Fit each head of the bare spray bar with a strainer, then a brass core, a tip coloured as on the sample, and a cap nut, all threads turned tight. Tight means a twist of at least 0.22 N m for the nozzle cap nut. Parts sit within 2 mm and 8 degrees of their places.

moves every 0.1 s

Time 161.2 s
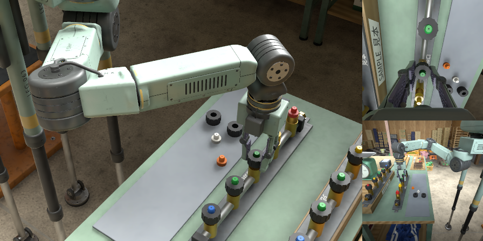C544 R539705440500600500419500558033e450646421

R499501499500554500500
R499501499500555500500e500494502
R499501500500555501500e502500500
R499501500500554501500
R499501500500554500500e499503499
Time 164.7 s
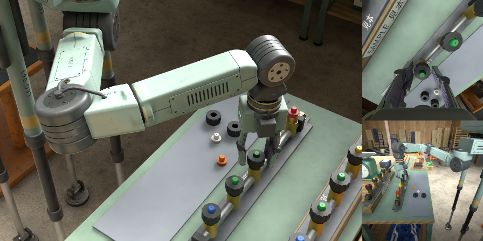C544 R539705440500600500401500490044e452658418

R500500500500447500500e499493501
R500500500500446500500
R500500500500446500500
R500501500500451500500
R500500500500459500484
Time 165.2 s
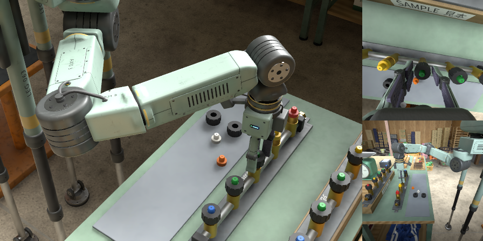C544 R539705440500600500464500407044e452660418

R500499500500474500500
R500500500500489500500
R500501500500496500500
hold
hold
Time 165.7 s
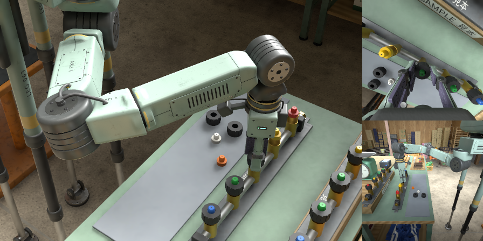C544 R539705440500600500489500401033e453661418

R500501500500514500492
R500501500500530500500
R500501500500542500500
R500501500500551500500
R500501500500554500500
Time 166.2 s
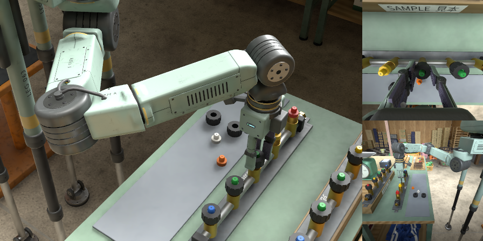C544 R539705440500600500434500425033e452658418

R500501500500554500500
R500501499500554500500
R500501499500554500500
R500501499500555500500
R500501499500555500500e498483504
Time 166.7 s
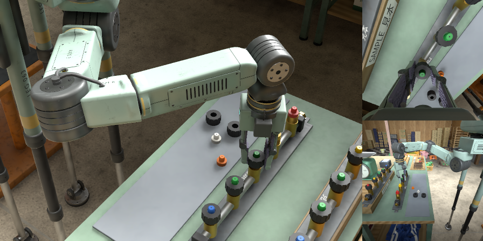C544 R539705440500600500402500518033e451651420

R500501499500555500500
R500501499500555500500
R500501499500555500500
R499501499500555501500
R499501499500555501500e500488504
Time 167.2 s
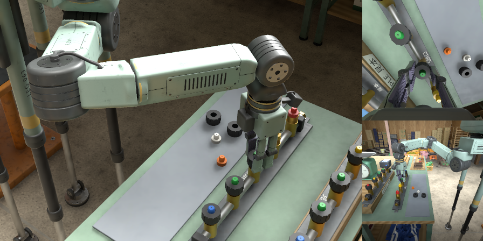C544 R539705440501600500466500594033e450642422

R499501499500555501500e500500500
R499501499500556501500
R499501499500555501500e500505498
R499501499500554500500
R499501500500555500500e500498501
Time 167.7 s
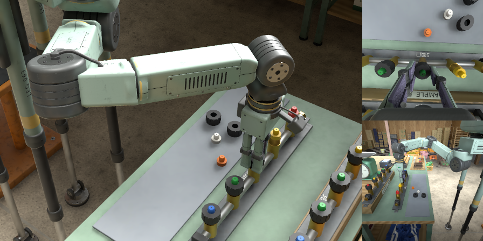C544 R539705440500600500563500577033e450641422

R499501500500556500500e500504499
R499501500501555500500
R499501500501555500500e500500500
R499501500500554500500e500505498
R499501500500549500500
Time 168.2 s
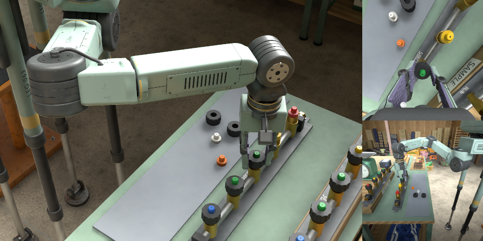C544 R539705440500600500599500484033e450642422

R499501500500537500511
R499500501500509500500
R500500500500480500500
R500500500500460500500
R500500500500450500500
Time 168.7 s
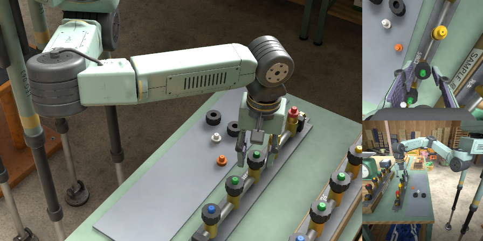C544 R539705440500600500599500485044e450642422

R500500500500446500500
R500500500500446500500e502518495
R501500500500446500500
R500500500500447500500
R500500500500446500500
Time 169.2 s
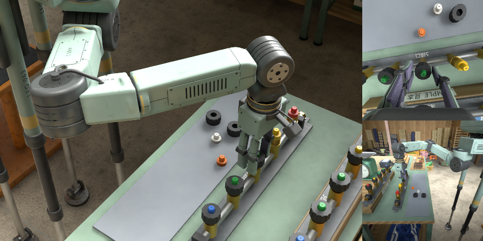C544 R539705440500600500564500577044e451651420

R500500500500445500500
R500501500500445500500
R500500500500446500500
R500500500500445500500
R500500500500446500500
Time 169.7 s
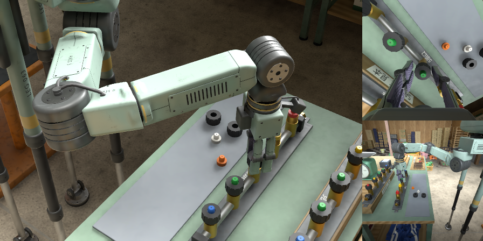C544 R539705440500600500468500595044e452657419

R500500500500445500500
R500500500500446500500e501495501
R500500500500447500500
R500500500500447500500
R500501500500446500500e500506499
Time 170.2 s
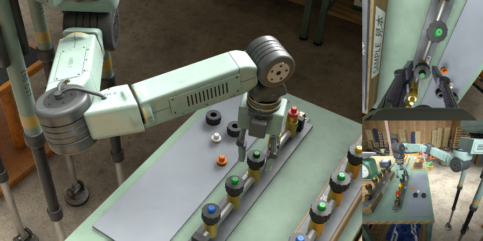C544 R539705440500600500402500521044e452659418

R500500500500446500500e498492501
R500499500500446500500
R500500500500445500500
R500501500500447500500
R500500500500446500500e499493501
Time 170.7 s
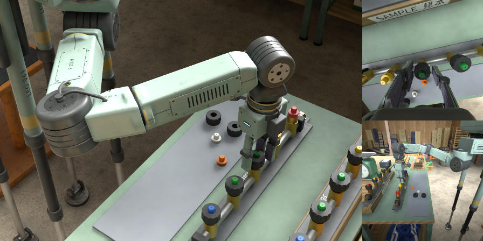C544 R539706440500600500432500427044e452660418

R500500500500452500500
R500500500500460500484
R501500500500474500500
R500500500500488500500
R499500500500496500500
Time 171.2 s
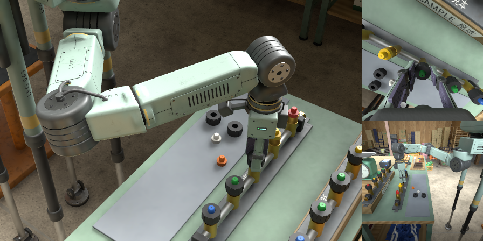C544 R539705440500600500487500401033e452659418

R499500500
hold
R499500500500500500492
hold
R499500500500503500500
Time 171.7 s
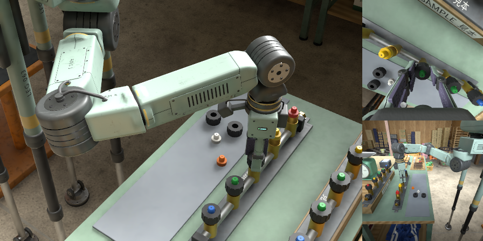C544 R539705440500600500488500401033e452659418

R499500500500514500500e498493501
R499500500500528500500
R499500500500541500500
R499500500500550500500
R499500500500555500500
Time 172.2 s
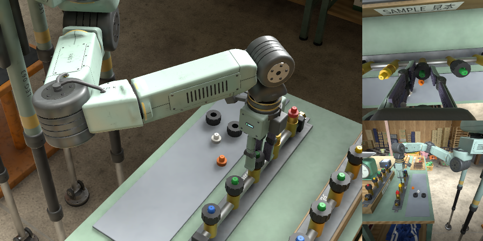C544 R539706440500600500429500429033e451655419

R499500500500554500500
R499500500500556500500
R499500500500556500500
R500500500500555500500
R500500500500554500500
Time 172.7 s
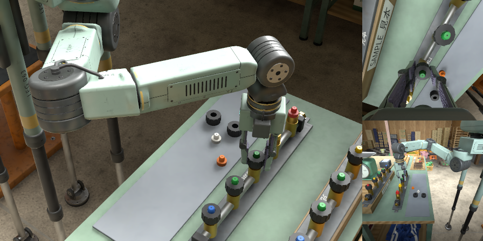C544 R539706440500600500403500525033e450648420

R500500500500555500500
R500500500500554500500
R500500500500554500500
R500500500500554500500e499497501
R500500500500554500500e500501500
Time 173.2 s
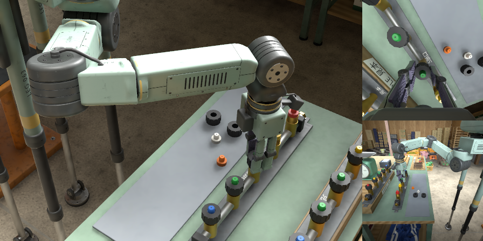C544 R539706440500600500472500596033e450641422

R500500500500553500500e500503499
R500500500500554500500e500503499
R500500500500553500500
R500500500500553500500e500502499
R500500500500554500500e500504498
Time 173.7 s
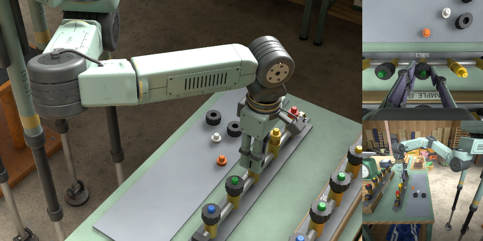C544 R539706440500600500567500574033e450642422

R500500500500554500500e500497501
R500500500500553500500e500501500
R500500499500554500500
R500500499500553500500e499500500
R499500499500549500500e500506498
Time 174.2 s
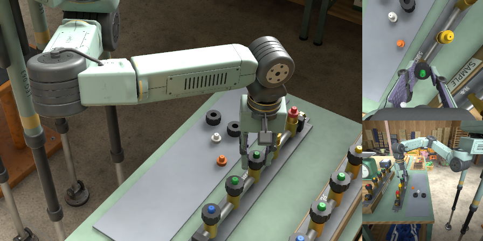C544 R539706440500600500600500494033e450642422

R499500500500541500500
R500500500500526500500
R499500500500515501500
R499500500500507501500
R499500500
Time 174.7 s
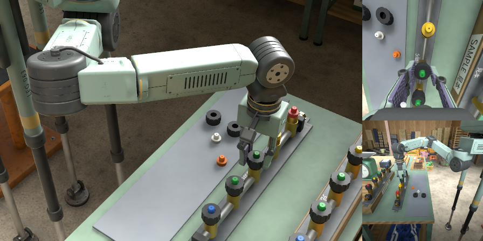C544 R539706440500600500588500452033e450641423

hold
hold
R499500500500500500511
hold
hold
hold
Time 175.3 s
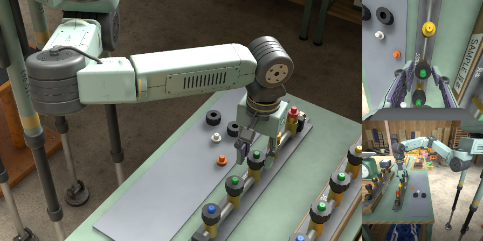C544 R539706440500600500587500452044e450641423

R500497500
R500492500
R500486501500495500500
R500480502500485500500
R499482509500472500500e501503499
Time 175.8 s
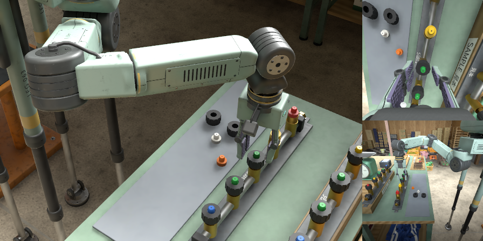C544 R539700440500600500592500461044e450639423

R496493522500460500500e502511496
R495504531500454500500
R495510534500451500500
R495514533500452501500
R495515533500452501500
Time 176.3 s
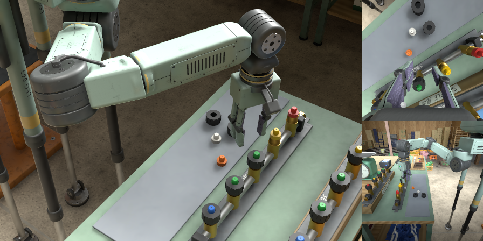C544 R536701454500600500594500535044e453646421

R495515532500452500500
R495515532501451500500
R495515531501452500500e516521497
R495516532500452500500e517521497
R495514527500452500500
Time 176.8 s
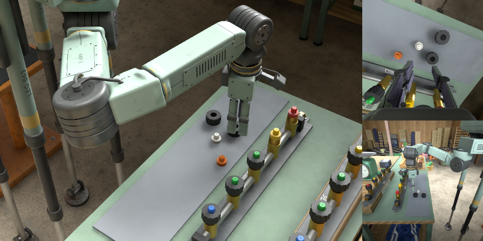C544 R533710473500600500520500598044e461656419

R496512521500451500500
R498510513501457500500
R499507505501467500500
R500503501500480500500
R500501500500491500500
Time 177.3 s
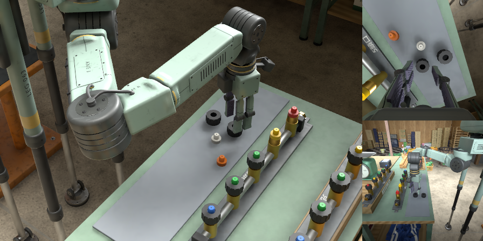C544 R532715479500600500453500588044e465662419

hold
hold
hold
hold
R500507500
R500514500
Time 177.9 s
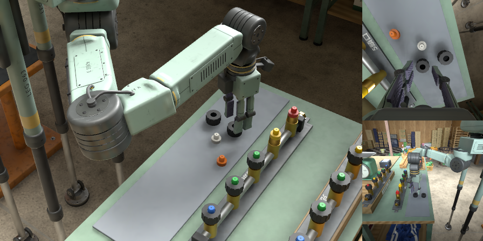C544 R532715479500600500451500587044e465663419

R500516500
R500513500
R500508500
R500504500500500500484
hold
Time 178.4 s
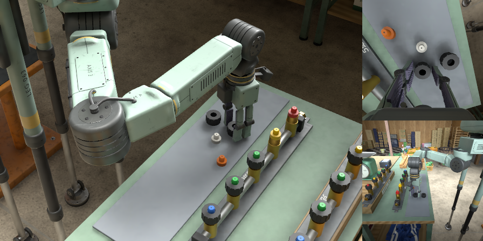C544 R532722479500600500451500587043e465665419

hold
R500499500
hold
hold
R500499500500500500492
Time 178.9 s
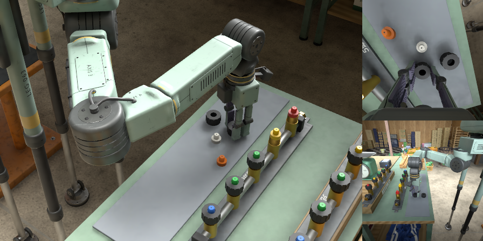C544 R532722479500600500451500587033e465665419

R500495500
R500489500500498500500
R501481499500489500500
R502475497500478500500e502495501
R505470494500464501504e503491501
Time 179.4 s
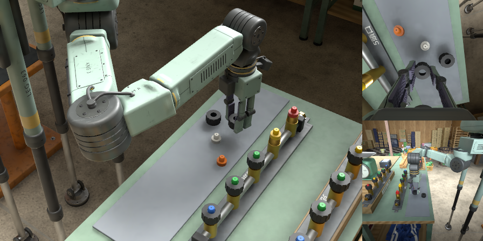C544 R532714479501600500437500578033e465663419

R509467490500453501500e501479502
R513469485500449500500e500473504
R516474481500449500500e500480503
R519480477500449500500e503484504
R522484475499449500500e506490503
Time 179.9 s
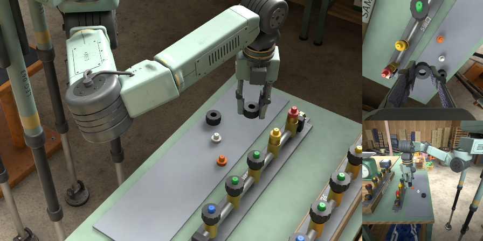C544 R540698470500600501400500496033e466652421

R523488473499449499500e506491503
R523491473500448499500e506493503
R518498479500448500500e506493503
R512504486499450500500e505496502
R506505492499459499500e503503500
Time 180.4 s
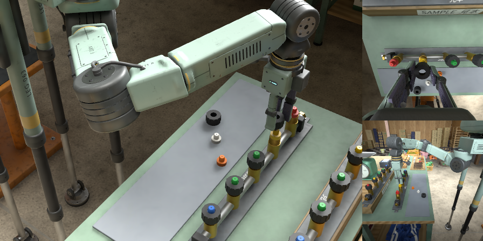C544 R551695458499600500447500415033e469649422

R502504497500471499500e500508498
R500503500500484499500
hold
hold
hold
hold
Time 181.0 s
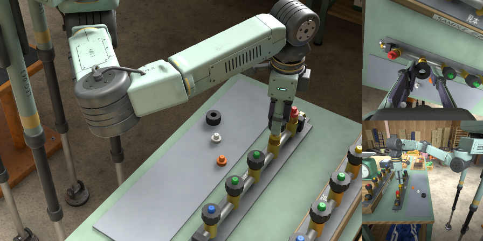C544 R551696457500600500472500404033e469651422

R500506500
R500512500
R500514500
R500513500
R500511500
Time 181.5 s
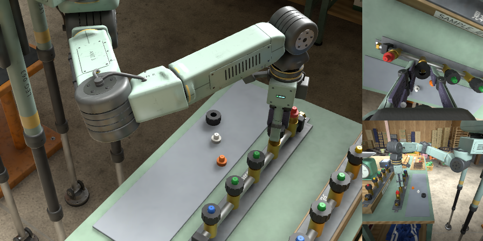C544 R551702457500600500472500404033e469654421

R500508500
R500505500
R500503500500502500500
R500502500500513500500
R500502500501528500500
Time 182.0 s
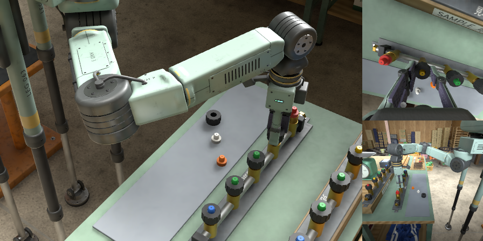C544 R551704457500600500464500407033e469654421

R500502500501541500500
R500502500500550500500
R500502500500554500500
R500502500501556500500
R500502500501555500500
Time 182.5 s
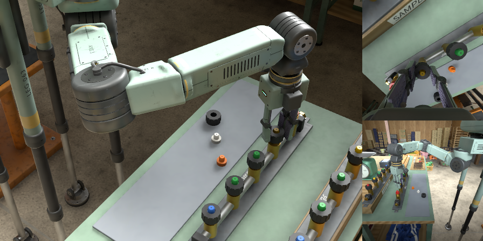C544 R551704457500600500404500472033e468648422

R500502500500555500500
R500502500500556500500
R500502500500555500500
R500502500500555500500e500492503
R500502499500556500500e500498501
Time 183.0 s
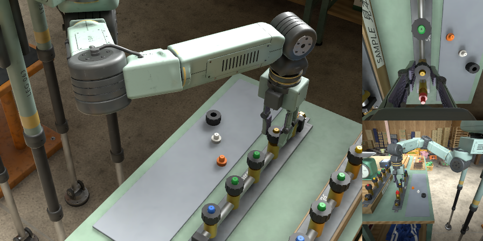C544 R551704457500600500420500560033e467641424

R500502499500555500500
R500502499500556500500e501501500
R500502499500556500500e501504499
R500502499500555500500e501504499
R500502499500555500500e501504499
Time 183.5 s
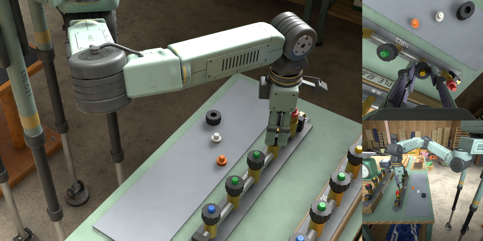C544 R551704457500600500511500599033e467641424

R500502499500555500500
R500502499500555500500e500502499
R500502499500557500500e500503499
R500502499500555500500e500498501
R499502499500555500500e500503499
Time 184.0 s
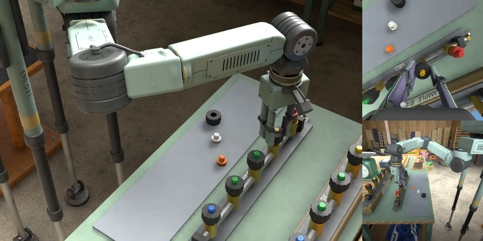C544 R551704457500600500595500531033e467641424

R499502499500549500500
R499502499500538500511
R499502499500509500500
R499502499500482500500
R500500500500462500500e501515495
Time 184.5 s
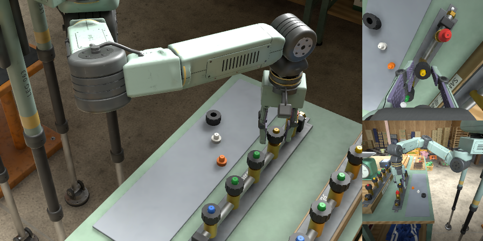C544 R551705457500600500600500494044e467641424

R501499501500452500500
R501500501500447500500
R500500500500446500500
R500500500500446500500
R500500500500447500500
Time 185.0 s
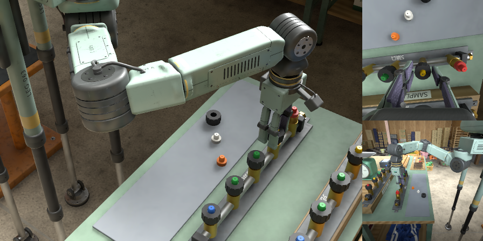C544 R551705457500600500569500573044e468649422

R500500500500448500500
R500500500500447500500
R500500500500447500500
R500500500500446500500
R500500500500448500500e503515498
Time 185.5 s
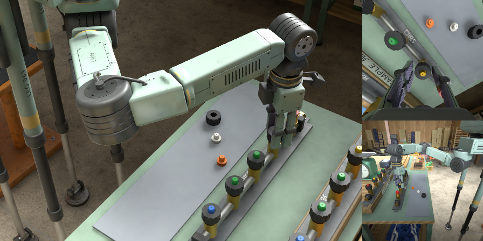C544 R551705457500600500465500594044e469655421

R500501500500448500500
R500501500500447500500e500500500
R500500500500446500500e499492501
R500499500500447500500
R500500500500448500500
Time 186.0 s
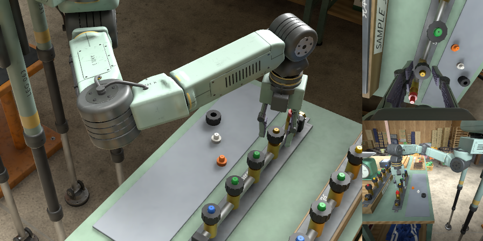C544 R551705457500600500405500531044e470658421

R500501500500447500500e502504500
R500500500500447500500e498491501
R500500500500448500500
R500500500500447500500
R500500500500447500500e500505499
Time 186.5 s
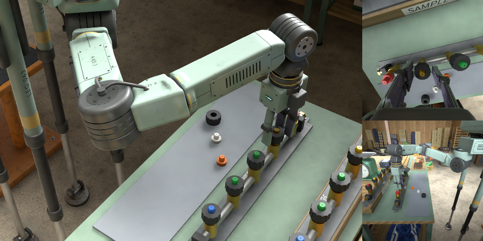C544 R551705457500600500431500428044e470658421

R500500500500449500500e499492501
R500500500500452500500
R500500500500460500484
R500500500500474500500
R500500500500489500500
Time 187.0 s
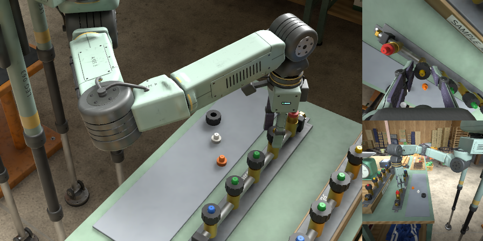C544 R551705457500600500501500400039e470658421

R500500500500496500500
hold
hold
R500500500500500500492
hold
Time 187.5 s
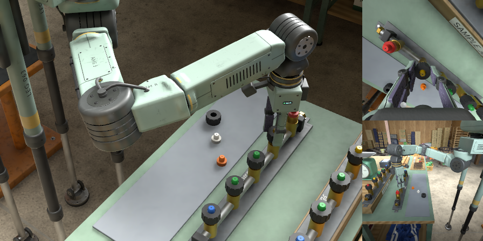C544 R551705457500600500505500400033e470658421

hold
R500500500500514500500
R500500500500530500500
R500500500500542500500
R500500499500550500500
